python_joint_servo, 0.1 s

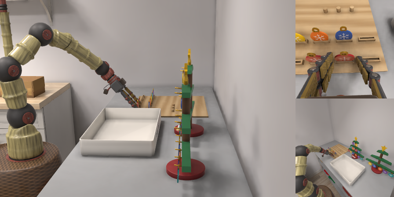R joints -38 -9 51 84 -53 41 92, 602 262 880, 62 -18 -76, -28 -96 0, 56. Torso joints 14. Base. Camera 351 -1554 1410, 17 95 -26, 98 -18 -3
arm.servo_j([-0.662, -0.156, 0.884, 1.474, -0.931, 0.711, 1.610])
arm.gripper.move(0.056)
torso.move(0.014)
base.move(0.000, 0.000, 0.000)

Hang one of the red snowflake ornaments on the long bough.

arm.servo_j([-0.662, -0.159, 0.885, 1.477, -0.932, 0.711, 1.610])
arm.gripper.move(0.044)
